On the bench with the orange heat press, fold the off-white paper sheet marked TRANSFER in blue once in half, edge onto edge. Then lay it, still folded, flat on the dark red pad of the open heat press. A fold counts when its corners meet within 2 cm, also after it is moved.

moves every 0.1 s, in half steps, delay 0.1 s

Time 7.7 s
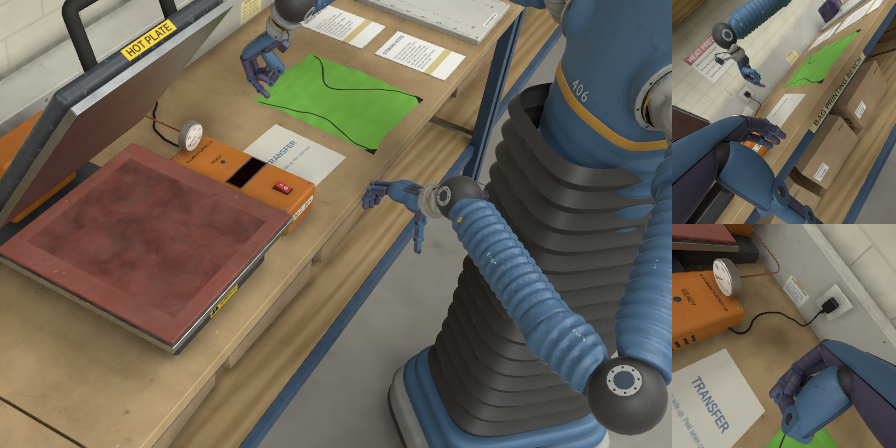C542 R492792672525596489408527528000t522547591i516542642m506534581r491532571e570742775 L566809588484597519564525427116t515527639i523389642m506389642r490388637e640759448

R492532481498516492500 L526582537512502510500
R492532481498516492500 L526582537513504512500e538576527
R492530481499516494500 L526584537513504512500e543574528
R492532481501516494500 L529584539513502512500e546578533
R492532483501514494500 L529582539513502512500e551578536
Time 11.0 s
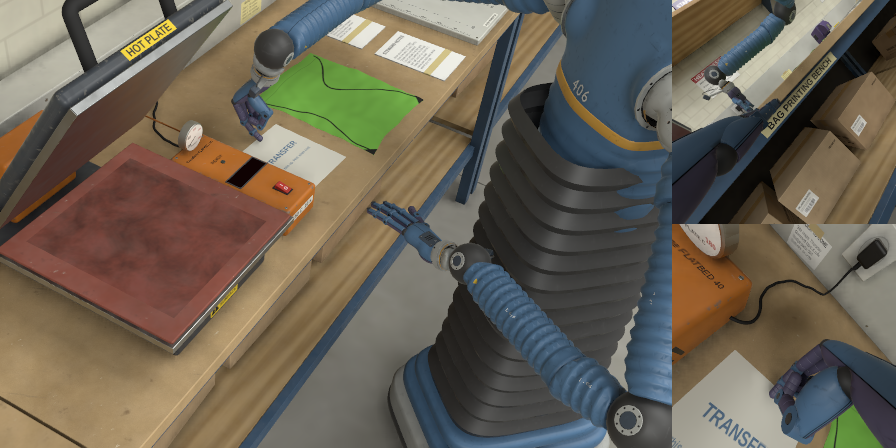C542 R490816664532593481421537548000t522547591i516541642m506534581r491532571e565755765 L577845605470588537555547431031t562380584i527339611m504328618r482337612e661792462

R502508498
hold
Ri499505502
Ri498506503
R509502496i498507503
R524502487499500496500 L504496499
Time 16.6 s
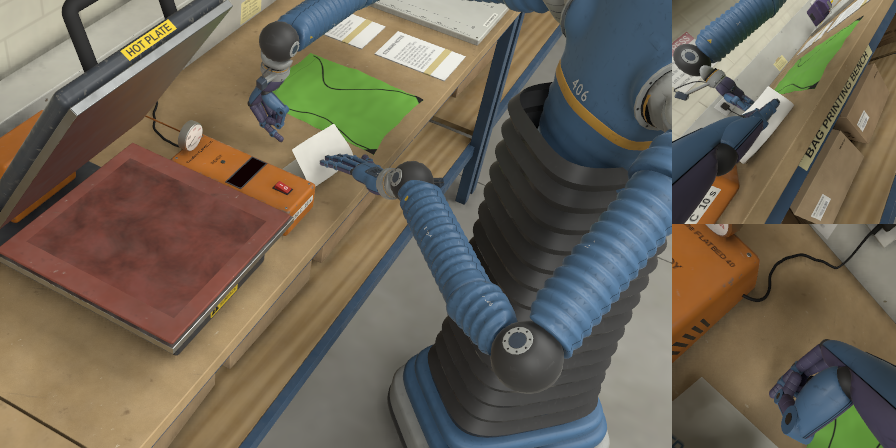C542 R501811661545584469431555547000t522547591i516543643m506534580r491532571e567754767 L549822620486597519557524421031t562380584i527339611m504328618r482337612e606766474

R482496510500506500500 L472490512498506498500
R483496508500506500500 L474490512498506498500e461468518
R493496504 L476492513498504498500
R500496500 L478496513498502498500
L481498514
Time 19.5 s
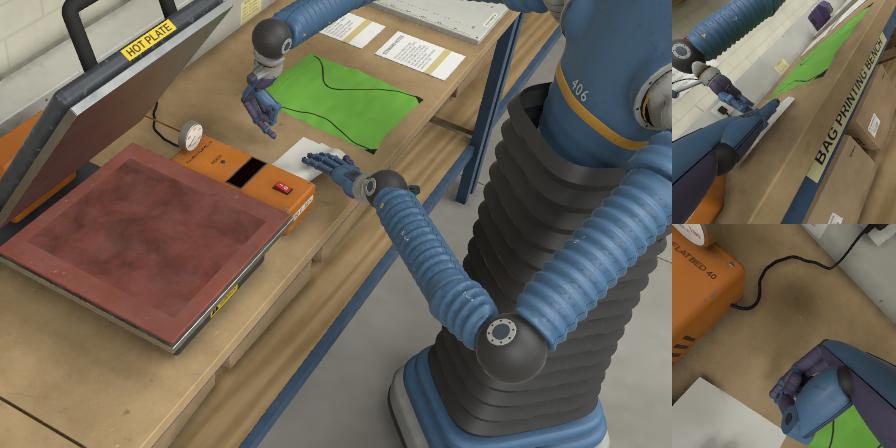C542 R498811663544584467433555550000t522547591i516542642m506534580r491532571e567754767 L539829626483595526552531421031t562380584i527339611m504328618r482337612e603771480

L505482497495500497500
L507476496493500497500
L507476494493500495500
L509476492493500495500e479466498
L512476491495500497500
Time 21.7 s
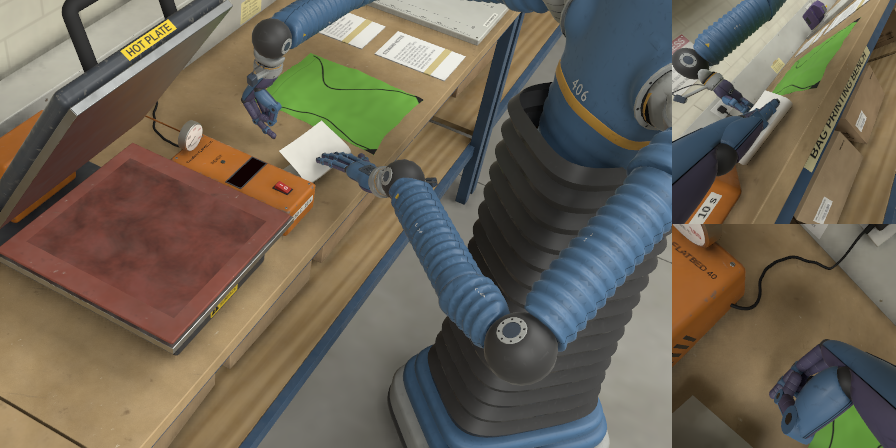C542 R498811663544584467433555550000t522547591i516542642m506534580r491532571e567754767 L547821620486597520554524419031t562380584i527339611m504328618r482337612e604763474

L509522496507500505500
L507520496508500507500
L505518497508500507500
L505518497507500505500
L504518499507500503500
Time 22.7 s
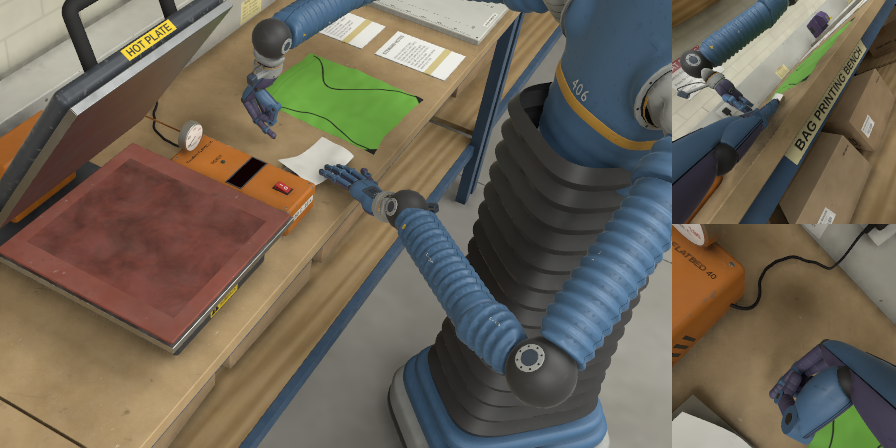C542 R498811663544584467433555550000t522547591i516542642m506534580r491532571e567754767 L548833619480593530552536422031t562380584i527339611m504328618r482337612e616775472

hold
L502500500
hold
hold
hold
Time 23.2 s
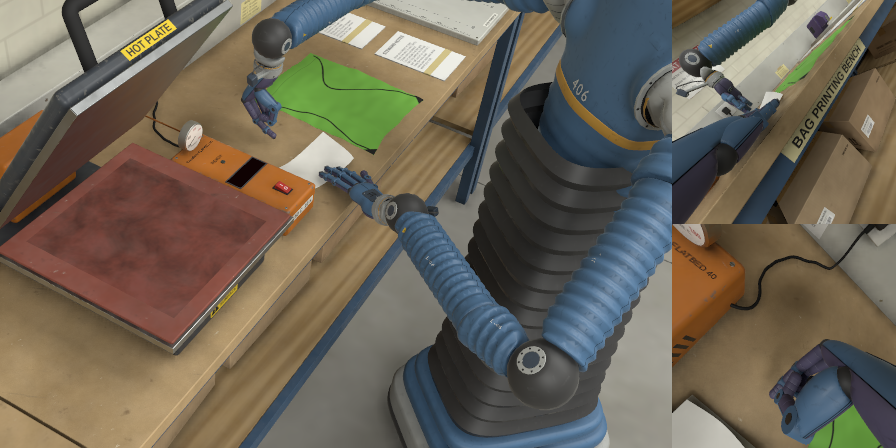C542 R498811663544584467433555550000t522547591i516542642m506534580r491532571e567754767 L548834619480593530551536422032t562380584i527339611m504327616r482337612e616776472

Lm500502502
R510494498502500502500
R536488497503502504500 Lm500502503
R564480493503504505500
R578478490506504507500 Lm500503503
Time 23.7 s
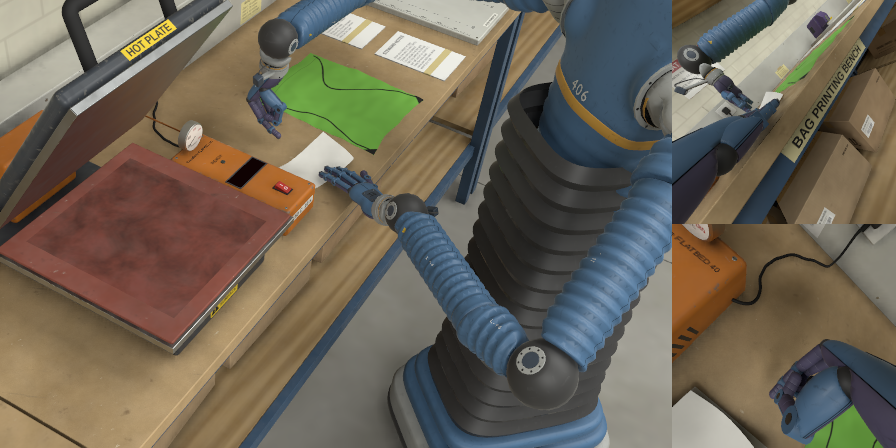C542 R502810663542585468432553551000t522547591i516542642m506534580r491532571e568753768 L548834619480593531551537422032t562380584i527339611m504327616r482337612e616776472

R577480486506502507500 Lm500503503
R571492479506502507500 Lm500503503
R562502473506502507500
R549510471505500505500
R536516478505500503500 Lm500503504
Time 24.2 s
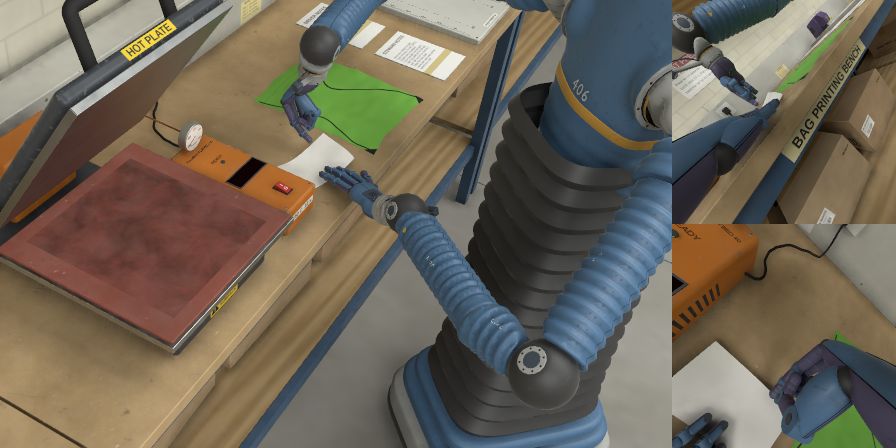C542 R521809657535589472430545555000t522547591i516542642m506534580r491532571e571753771 L548834619480593531551537422032t562380584i527339611m504327617r482337612e616776472

R522520487502500502500
R511522496
R505524497 Lm500504504
R504522497
R504510497 L502500500
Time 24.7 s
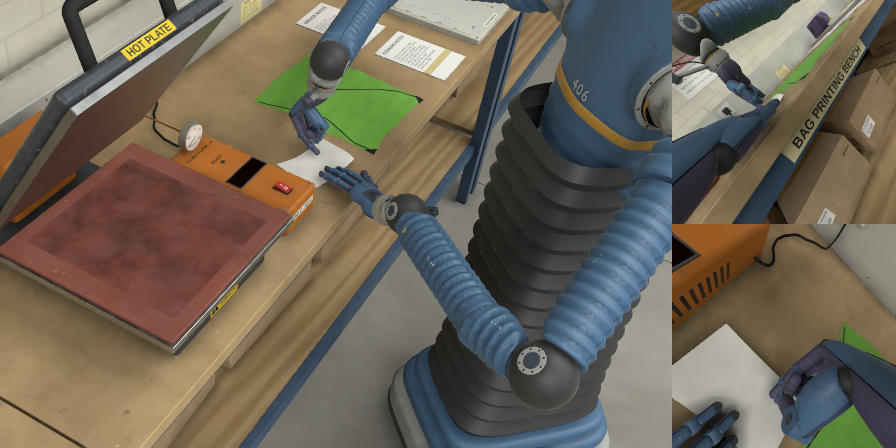C542 R524815656534590473430544556000t522547591i516542642m506534580r491532571e572756771 L548833619480593531551537423031t562380584i527339611m504327617r482337612e617776472

hold
R504498497 Lm500504504
hold
Ri499502502 L502496498
L500482498498504498500e475470497
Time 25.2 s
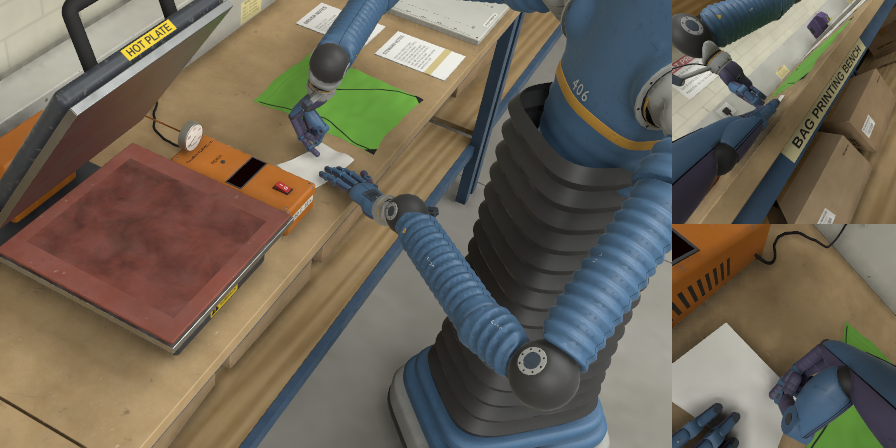C542 R524816656534590473429544556000t522547591i516540641m506534580r491532571e572756770 L548833619480593531551537423031t562380584i527339611m504328617r482337612e617776472

Ri499503502 L499468496498506500500e468454492
L501458496m500501502e474458491
Ri499505502 L511458502m500498498e487478495
L533466532m500497497e493514516
Ri499506502 L550482553e496540531
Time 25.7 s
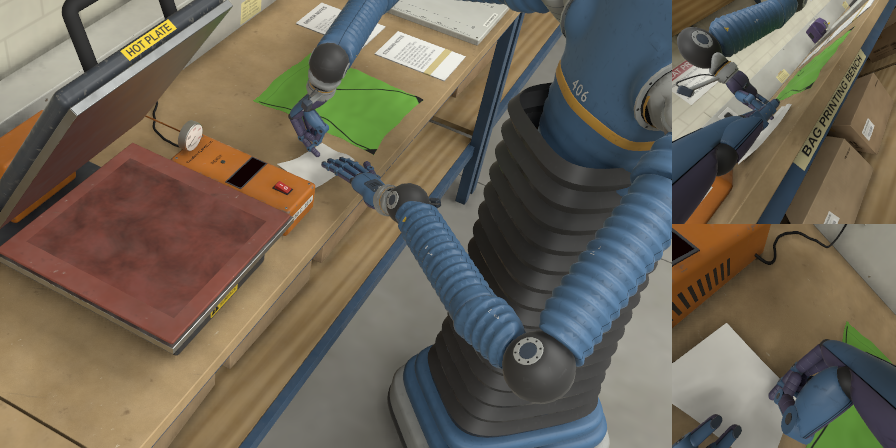C542 R524816656534590473429544556000t522547591i516540642m506534580r491532571e572756770 L551825621480593531549536421030t562380584i527339611m504329619r482337612e612771471

L537506541e500540529
L511526514500500500500e504526518
Ri499506502 L496530503e504516511
L496528501e502514510
Ri499507502 L500524500e504514507
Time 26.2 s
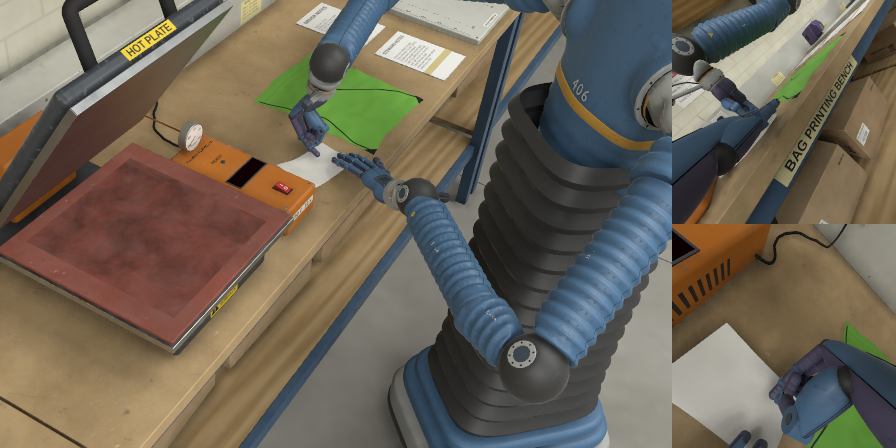C542 R524816655534590473429544556000t522547591i516541642m506534580r491532571e572756770 L554831627481593530549536421031t562380584i527339611m504328618r482337612e613778476

L502520500e503512505
L502508500e501504504
L502502500e498500502
Le496500503
hold
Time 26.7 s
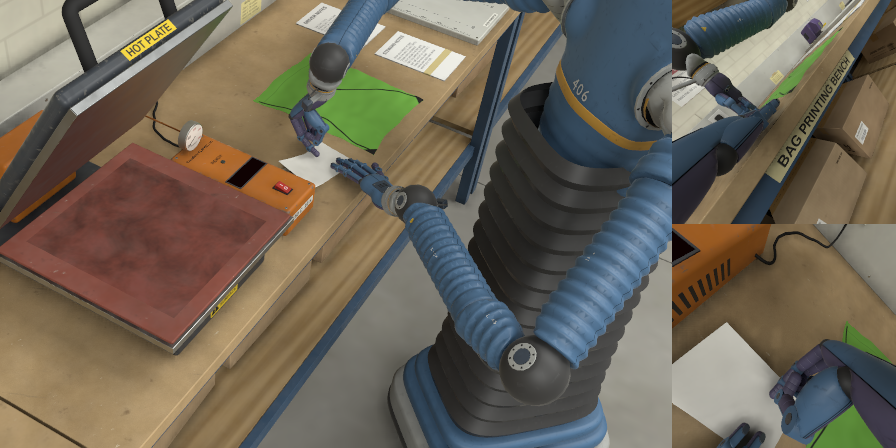C542 R524816655534590473429544556000t522547591i516542641m506534580r491532571e572756770 L554834627480593531549537421032t562380584i527339611m504327616r482337612e614780477

hold
Ri498505503 L502484498m500502502
L502468498
Ri498506503 L504458497
Ri498507503 L500458492m500499500
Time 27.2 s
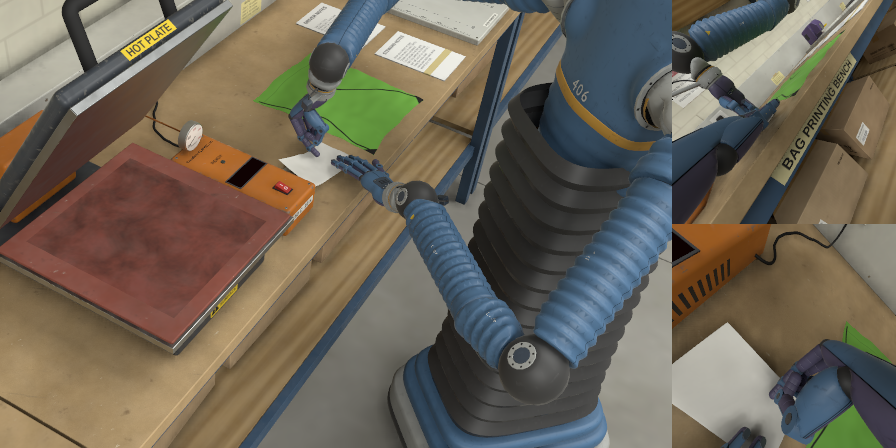C542 R524816656534590473429544556000t522547591i516541642m506534580r491532571e572756770 L554830627480593531549536421031t562380584i527339611m504329618r482337612e614778476

L480466461m500499499
L454476428
L441488412
L442496418m500501500
Ri498507503 L461512449m500501501
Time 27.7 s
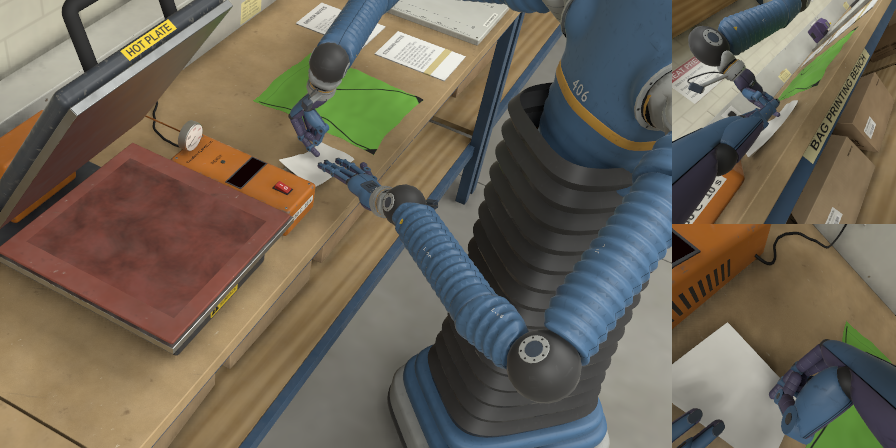C542 R524816655534590473429544556000t522547591i515541642m506534580r491532571e572756770 L543824611480593531549536421029t562380584i527339611m504332623r482337612e613761465

L485526485m500496494
L496532503
Ri498508503 L499530504
L500524502
L502520500
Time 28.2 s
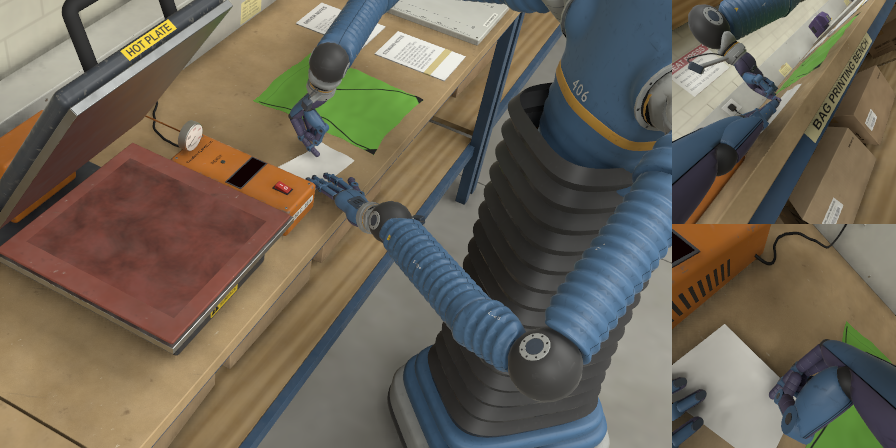C542 R524816655534590473429544556000t522547591i515541642m506534580r491532571e572756770 L540832609481593531549536421030t562380584i527339611m504331622r482337612e613764467

L502512498
L502504500m500501500
R502490500i498508503 L502490500m500501499
R502480500 L502480500
R500470500 L500470500m500499496
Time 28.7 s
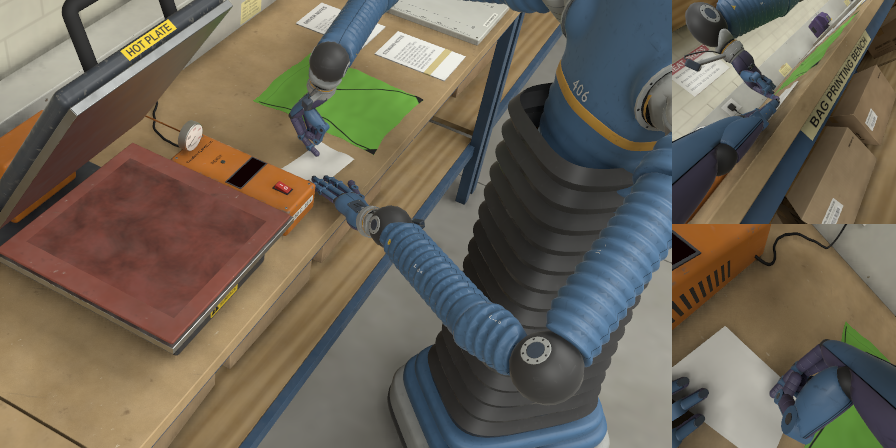C542 R524815656534590473430544556000t522547591i515546644m506534580r491532571e572756770 L540832609480593531549537421030t562380584i527339611m504329620r482337612e614765467

R500464500i500500499 L502464500m500498497
R500462502i501496499 L504462499m500499500e485468495
R500464502i501495498 L504464499e485468495
R500468500i501496498 L502468498m500500501e487476499
R502474498i500498499 L502474500e491484498
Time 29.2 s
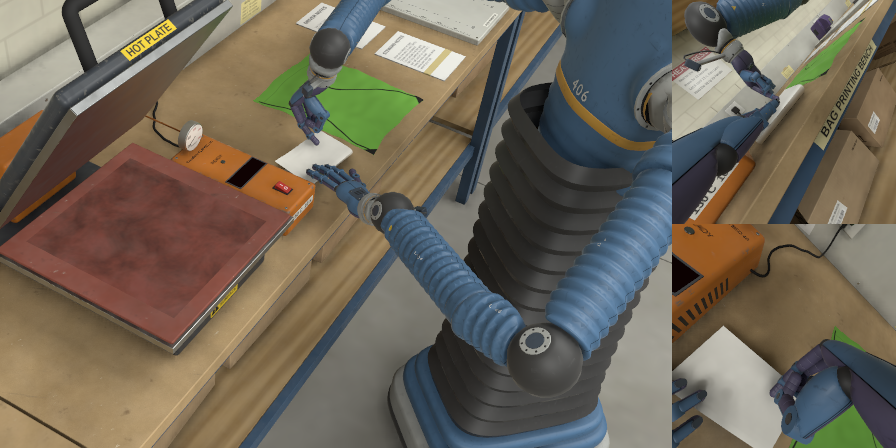C542 R523806656534590473429544556000t522547591i515543643m506534580r491532571e571753771 L540823609481593530549536421031t562380584i527339611m504328617r482337612e611758465

R502482500i500499499 L502482500e494490499
Le496496501
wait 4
L504498499
hold
hold
hold
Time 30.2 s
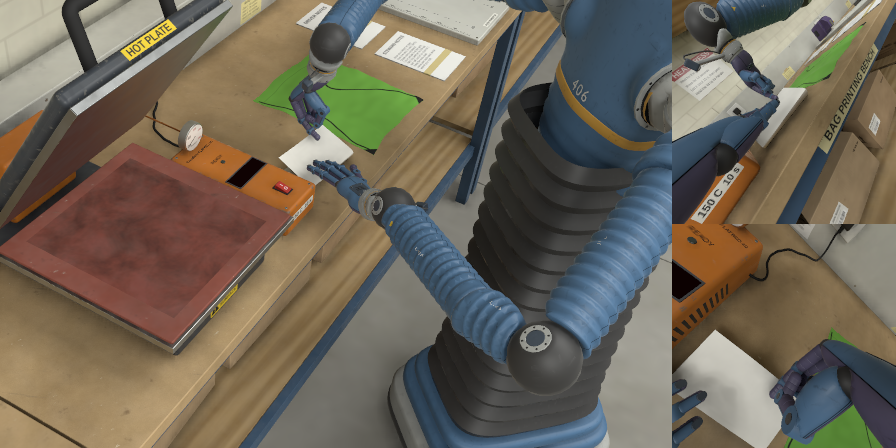C542 R523804656534590473430544556000t522547591i515542642m506534580r491532571e570752771 L540822609481593531549536421031t562380584i527339611m504328617r482337612e610757465

R493486506
R481476514
R464478524498500498500
R453486528495500495500
R445496530494500493500
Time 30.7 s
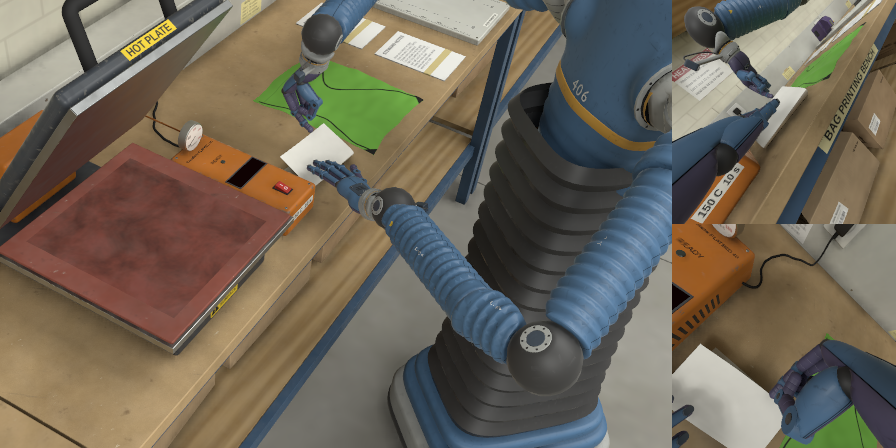C542 R516801661536589471430546555000t522547591i515542642m506534580r491532571e571749773 L540822609481593531549536421031t562380584i527339611m504328617r482337612e610757465

R439502531494500491500
R437504532494500491500
R443502528492500491500
R465500518
R489498506
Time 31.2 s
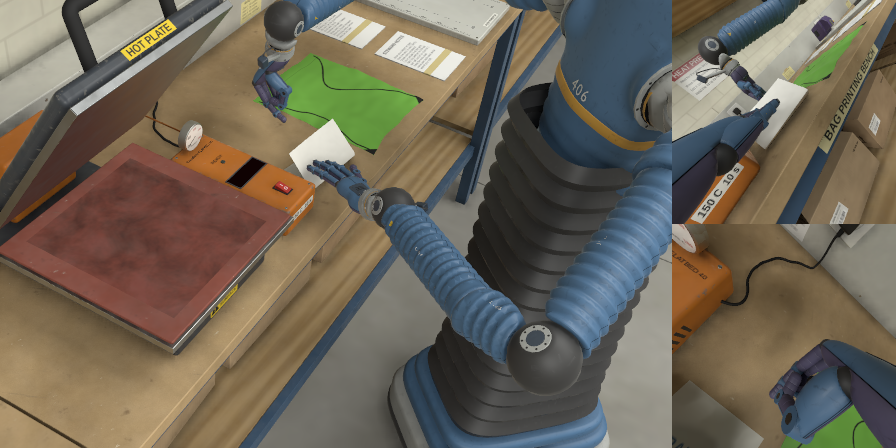C542 R502802668543584466434555552000t522547591i515542642m506534580r491532571e570749773 L540822609481593531549536421031t562380584i527339611m504328617r482337612e610757465

hold
hold
hold
R508502490502500502500 L520496490
R517504482503500504500 L541496481
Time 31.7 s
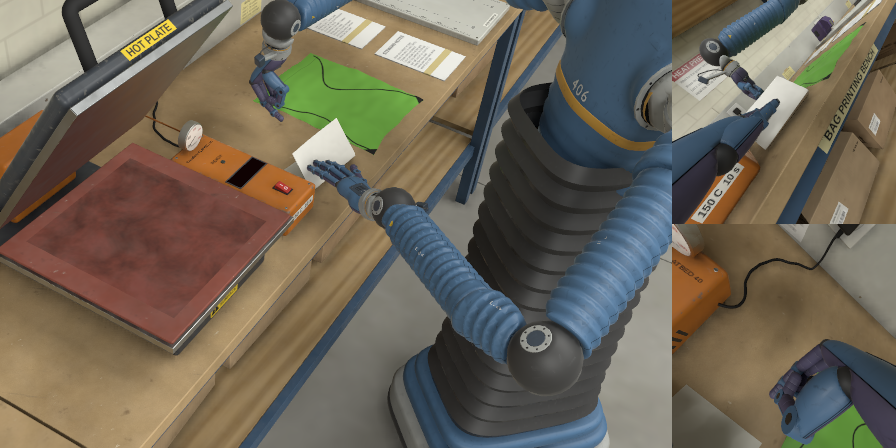C542 R501803668542584467434554552000t522547591i515542642m506534580r491532571e570749772 L542822609481593530549536421031t562380584i527339611m504328617r482337612e612757464

R521504475503500505500 L550496477
R519504476503500505500 L553494479
R518506478503500504500 L557496478
R518506480503500504500 L561502477
R520506479503498505500 L566506476
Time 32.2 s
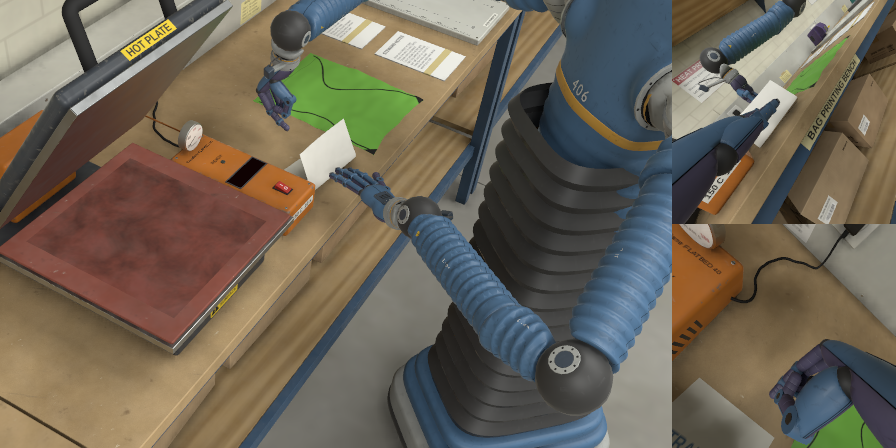C542 R505805663539586469432550554000t522547591i515542642m506534580r491532571e569751771 L554821603480593531549536421031t562380584i527339611m504328617r482337612e621759458

R518506478505500505500 L575510476
R518506478505500505500 L579512475
R520506477 L579514475
R520506477503500504500 L579514477
R516506480503500505500 L573512479
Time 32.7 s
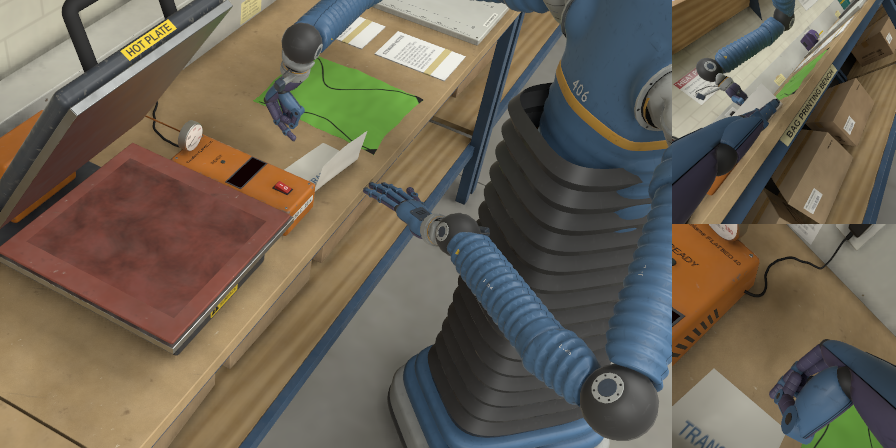C542 R510808657536589472430545555000t522547591i515542642m506534580r491532571e567754768 L576825596480593531549536421031t562380584i527339611m504328617r482337612e643764450

R512502487 L546508486
hold
L502498500
hold
hold
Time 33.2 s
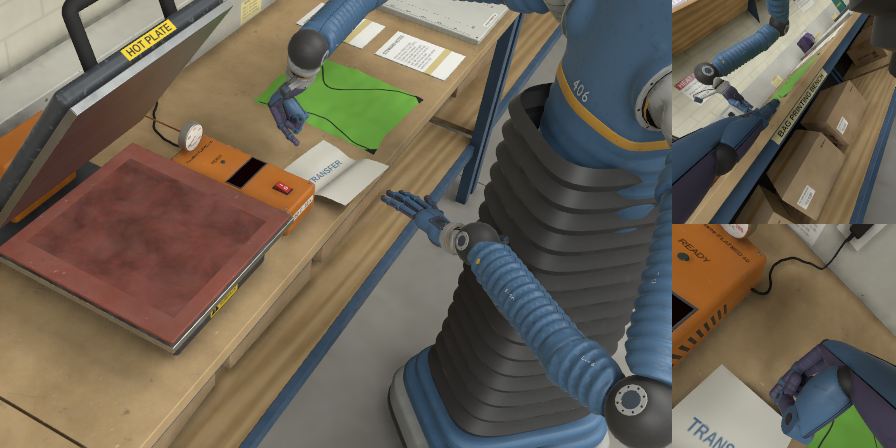C542 R511809655534590473429544555000t522547591i515542642m506534580r491532571e567755767 L581827594481593531549536421031t562380584i527339611m504328617r482337612e648765448

hold
hold
hold
hold
hold
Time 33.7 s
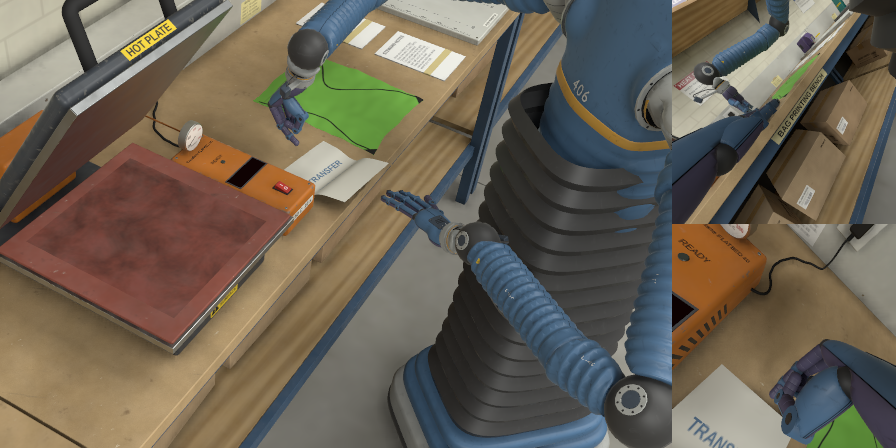C542 R511809655534590473429544555000t522547591i515542642m506534580r491532571e567755767 L581827594481593531549536421031t562380584i527339611m504328617r482337612e648765448

hold
L491464498492500493500
L481432498483500489500e424438499
L471426506479500488500e406432508
R502498502 L463442518481500490500e403446522
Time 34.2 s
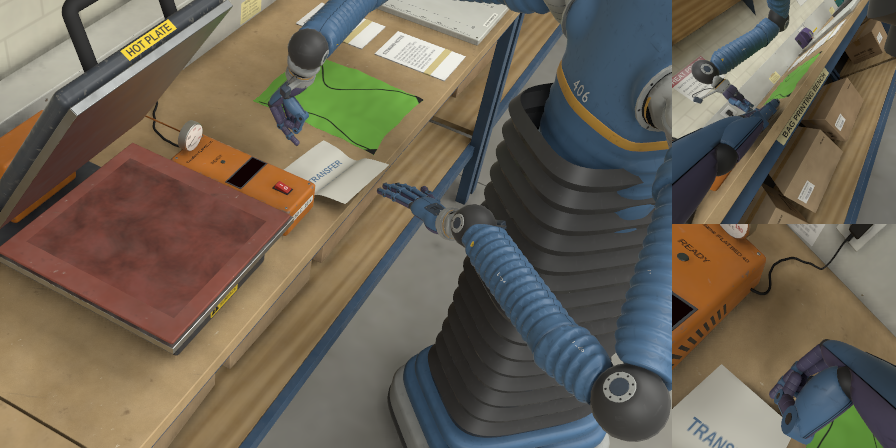C542 R511808655534590473429544555000t522547591i515542642m506534580r491532571e567755767 L579818594485596523551528418031t562380584i527339611m504328617r482337612e640758448

L451468531488500492500
R502496500 L447496540495500495500
L458518533500500500500
L474528520505500503500
L489534508507500505500
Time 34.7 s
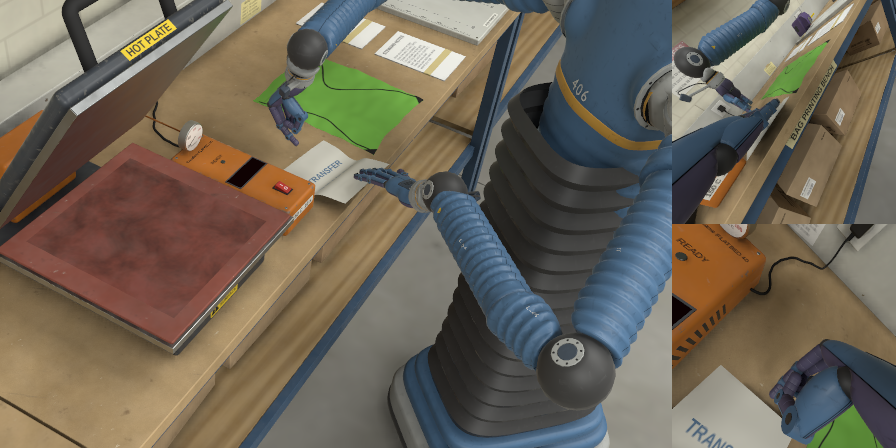C542 R511809655534590473429544555000t522547591i515542642m506534580r491532571e567755767 L566817602490598517552520417031t562380584i527339611m504328617r482337612e620755457

L498534502508500507500
L502534500508500507500
L502532502508500507500
L500530502508500507500
L500528500507500505500
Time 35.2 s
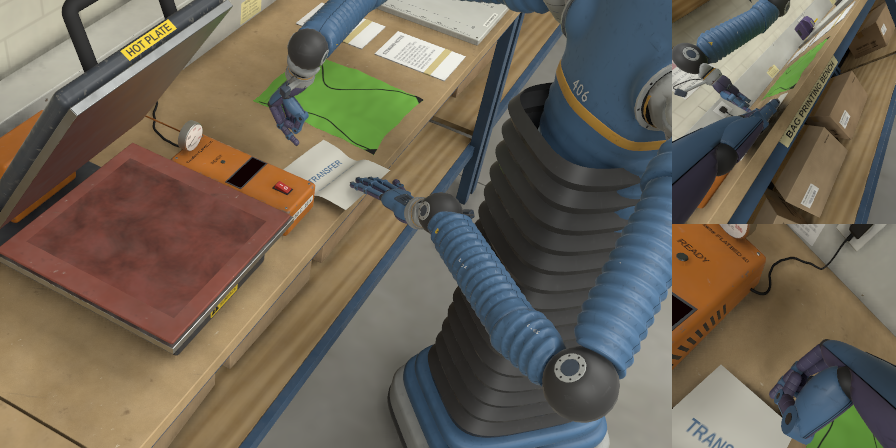C542 R511809655534590473429544555000t522547591i515542642m506534580r491532571e567755767 L565826603485596524551528418031t562380584i527339611m504328617r482337612e626764458

L502526500507500505500
R504496499 L504524499507500505500
L502524500507500505500e517520503
L502522502507500505500e515520503
L502512502e509514502
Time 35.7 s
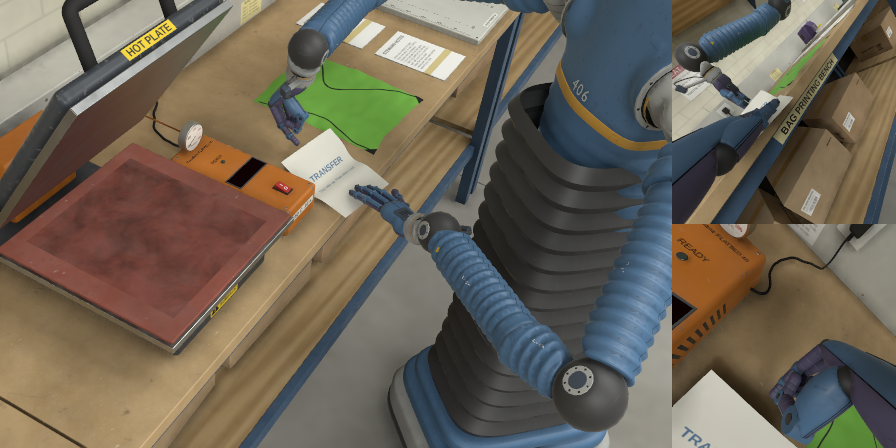C542 R511808655534590473429544555000t522547591i515542642m506534580r491532571e567755767 L565833604482594529549534420031t562380584i527339611m504328617r482337612e631769458

Le502506502
Lr500501501
Lm500502503
hold
Lm500503503r499501501
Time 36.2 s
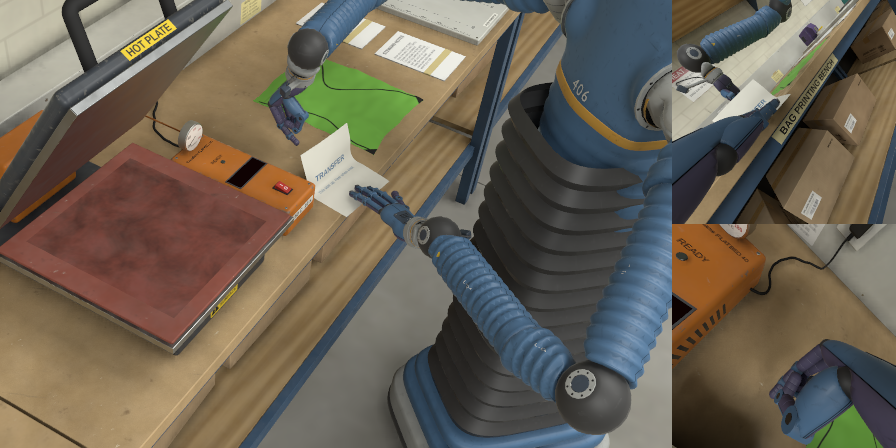C542 R511809656534590473429544555000t522547591i515542642m506534580r491532571e567755767 L565834604481593531549536421032t562380584i527339611m504326616r482337612e632771458

Lm500503503
Lm500503503r499501501
Lm500503504
hold
Lm500504504r500502500
Lm500504504
